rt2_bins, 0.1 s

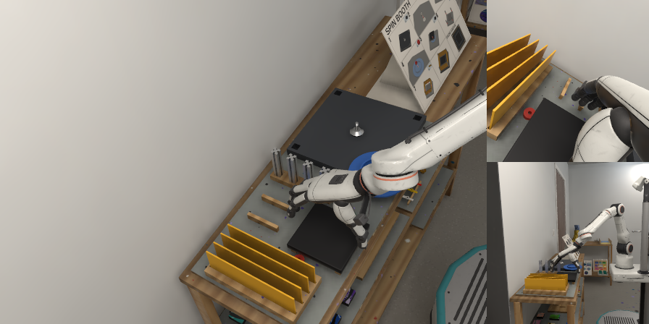R 539 409 80, 2 10 -100, 100 0 2, 136, tips 21 -29 167, 30 162 169, 6 163 170, -18 164 164, -39 158 138. Base. Camera 158 1031 1159, 47 -48 -74, -81 -57 -15

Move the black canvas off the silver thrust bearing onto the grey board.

0 128 128 128 128 128 128 0 128 128 128 128 128 128 128 128 128 128 128 128 128 128 128 128 128 128
